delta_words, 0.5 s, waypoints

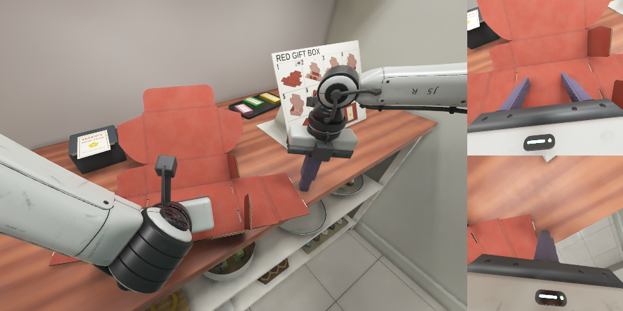R 185 382 336, 1 100 0, 99 -1 -15, 0. L -122 374 270, -16 70 70, 97 0 22, 84. Base. Camera 394, 0 64 77, 100 0 0

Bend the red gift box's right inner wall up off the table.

R left 8 down 3 near 2 tipaway 0 open 1 L left 1 down 12 near 2 tipnear 2 B500500500
